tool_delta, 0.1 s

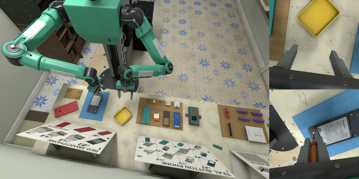R -272 861 462, 0 100 1, -40 1 -91, 15. L -75 832 400, -6 94 -34, -99 -1 16, 71. Base. Camera 1751, -1 88 48, 100 2 0

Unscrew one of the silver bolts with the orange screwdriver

R499501501500500560485 L500500500 B500500500
